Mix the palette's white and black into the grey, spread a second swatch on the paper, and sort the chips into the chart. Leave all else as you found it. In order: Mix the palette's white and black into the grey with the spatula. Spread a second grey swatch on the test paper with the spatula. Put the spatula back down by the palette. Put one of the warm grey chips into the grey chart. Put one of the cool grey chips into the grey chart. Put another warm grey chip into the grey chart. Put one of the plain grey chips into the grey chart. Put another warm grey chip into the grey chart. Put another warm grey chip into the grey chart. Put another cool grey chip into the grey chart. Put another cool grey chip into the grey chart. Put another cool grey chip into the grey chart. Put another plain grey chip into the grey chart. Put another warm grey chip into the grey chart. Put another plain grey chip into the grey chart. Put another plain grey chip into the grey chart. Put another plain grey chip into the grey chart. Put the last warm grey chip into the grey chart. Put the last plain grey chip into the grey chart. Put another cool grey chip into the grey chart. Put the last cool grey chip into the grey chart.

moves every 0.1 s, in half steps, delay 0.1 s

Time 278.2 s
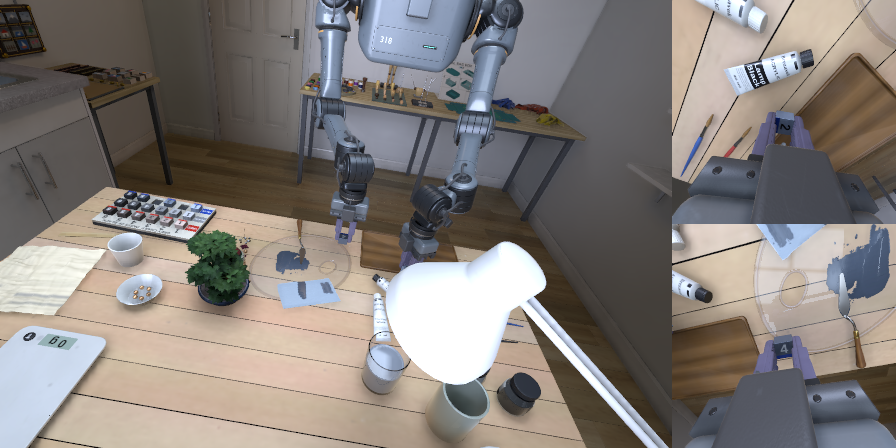C536 R523639420499600498401499513024e504583510 L568642401500600499465501594024e609571476

R516500536 L543488569500470500500
R523502563 L552500583502464500500
R528502576 L554502581502462500500
R525500562 L542502563500462500500
R517500541 L527502541500464500500
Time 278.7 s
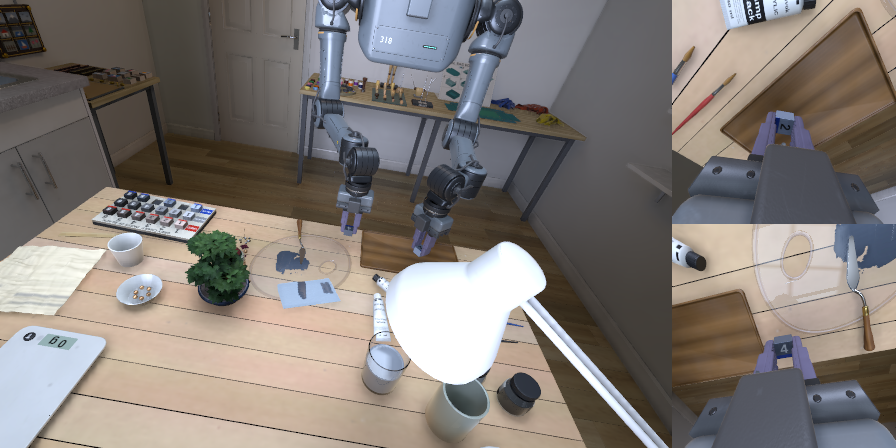C536 R528639432499600498401499513024e503586520 L579639417500600499442501581024e610582497

R508500519 L512500516500478500500
hold
R500500498
hold
hold
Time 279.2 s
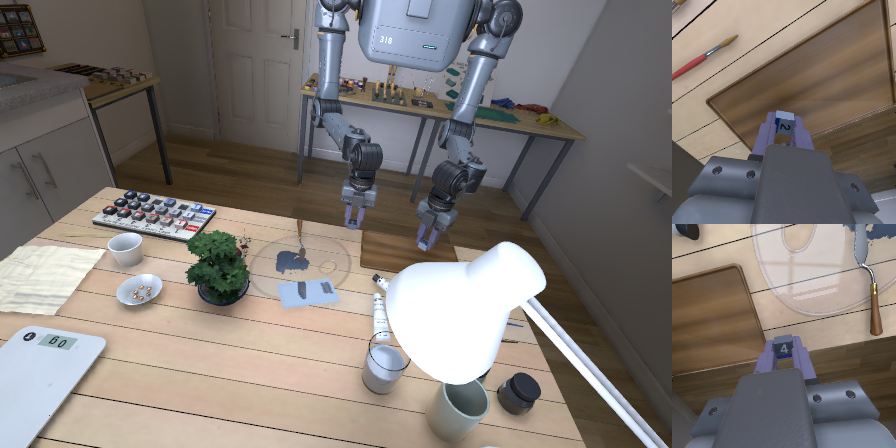C536 R530639438499600498401499513024e502587525 L583639423500600499429501570024e611585504

B500496500
B500490500
B500482500
L494500501 B500475500
B500468501
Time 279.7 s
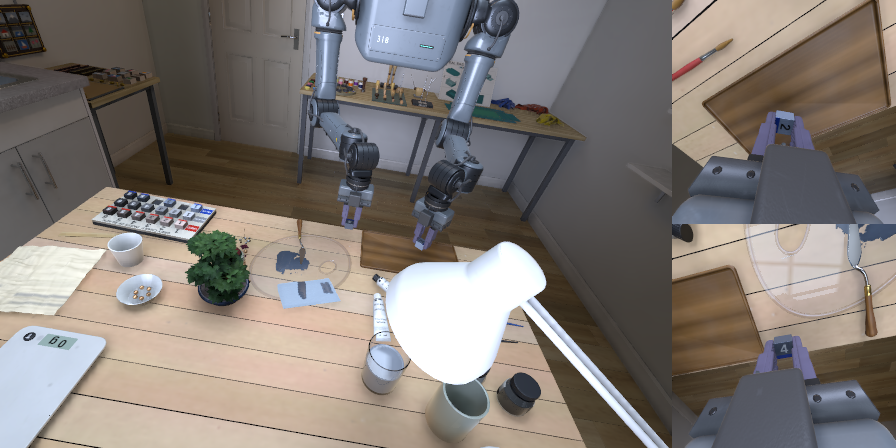C536 R527639438499600498401499513024e498587525 L579639423500600499429501570024e607585505

B500462501
B501456500
B501451500
B500446501
B500442501
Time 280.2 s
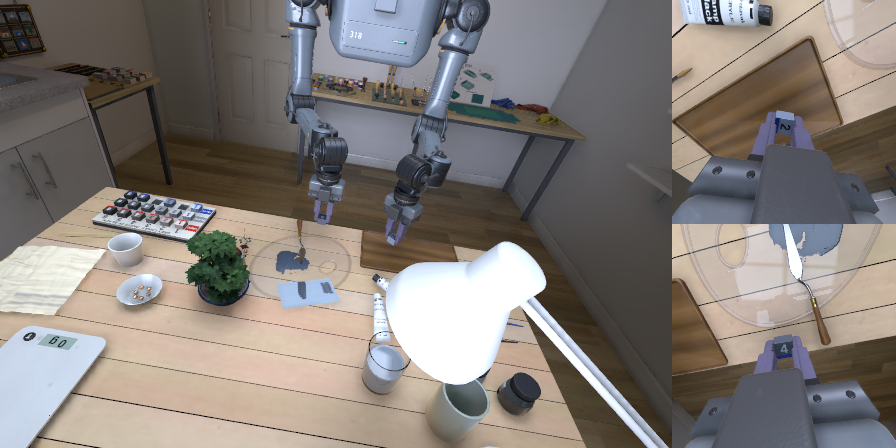C536 R504639440499600498401499513024e476587528 L557639426500600499429501570024e585585507

B500438501
B501435501
B501432501
B500431501
B500431501
